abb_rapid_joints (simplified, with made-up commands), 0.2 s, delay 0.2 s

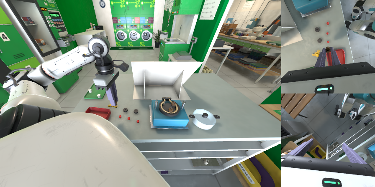R joints -27 125 50 99 -56 100 -145, 397 -333 1138, 0 0 -100, 0 100 0, 128. L joints 128 103 -104 132 -80 111 -19, 261 413 990, 1 -1 -100, -79 -62 0, 21. Torso joints 343. Base. Head 48 39. Camera 127 64 1323, 52 58 -63, 74 -67 0
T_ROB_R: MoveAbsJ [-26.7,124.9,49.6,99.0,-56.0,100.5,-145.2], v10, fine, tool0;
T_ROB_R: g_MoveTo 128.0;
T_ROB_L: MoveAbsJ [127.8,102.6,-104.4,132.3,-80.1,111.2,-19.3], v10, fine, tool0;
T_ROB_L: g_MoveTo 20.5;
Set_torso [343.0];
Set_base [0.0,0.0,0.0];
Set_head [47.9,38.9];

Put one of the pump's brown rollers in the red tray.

T_ROB_R: MoveAbsJ [-26.8,125.0,49.5,99.1,-56.1,100.4,-145.2], v10, fine, tool0;
T_ROB_L: MoveAbsJ [111.6,121.4,-95.5,135.4,-88.5,107.1,-37.2], v400, fine, tool0;
T_ROB_L: g_MoveTo 10.7;
Set_base [0.0,-0.1,0.0];
